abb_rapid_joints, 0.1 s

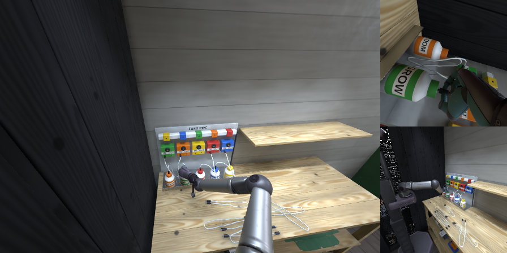R joints 35 88 54 85 -35 -29 -110, 749 86 162, 90 -19 -39, 26 96 12, 1, tips 15 35 106, 18 57 108, 6 45 63, -10 43 56, -22 42 51. Torso joints 835. Base. Camera 31 141 929, 87 -11 -47, -13 -99 0
MoveAbsJ [34.6,87.6,54.4,85.5,-35.0,-29.3,-109.6], vmax, fine, tool0;
g_MoveTo 0.7;
Set_thumb [15.5,35.5,105.7];
Set_index [18.4,57.3,108.1];
Set_middle [6.4,45.0,62.7];
Set_ring [-10.0,43.1,55.7];
Set_little [-21.8,42.1,50.6];
Set_torso [834.6];
Set_base [0.0,0.0,0.0];

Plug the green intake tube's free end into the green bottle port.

MoveAbsJ [30.8,82.6,49.9,86.1,-26.8,-29.4,-113.6], vmax, fine, tool0;
g_MoveTo 0.0;
Set_thumb [19.5,56.5,92.7];
Set_index [23.4,35.3,92.1];
Set_middle [6.4,45.0,62.6];
Set_ring [-10.2,43.4,55.5];
Set_little [-21.1,41.2,51.4];
Set_base [0.1,-0.1,0.0];
